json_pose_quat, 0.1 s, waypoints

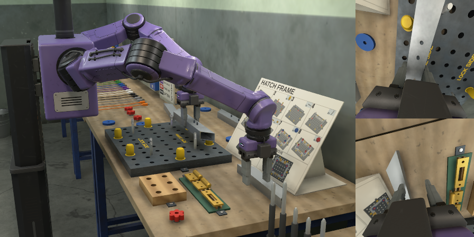R 521 -526 877, 0 0 -100, -100 -2 0, 54. L 492 -36 912, 0 0 -100, -100 -4 0, 40. Base. Camera -29 -1551 1384, 28 92 -27, 95 -30 -1
{"right": {"position": [0.521, -0.526, 0.877], "rotation": [0.000, -0.715, 0.699, 0.001], "gripper": 0.054}, "left": {"position": [0.492, -0.036, 0.912], "rotation": [0.001, -0.720, 0.694, 0.001], "gripper": 0.040}, "base": [0.000, 0.000, 0.000]}

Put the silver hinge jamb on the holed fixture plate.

{"right": {"position": [0.545, -0.524, 0.887]}, "left": {"position": [0.492, -0.036, 0.915], "rotation": [-0.001, -0.718, 0.696, 0.000], "gripper": 0.030}}
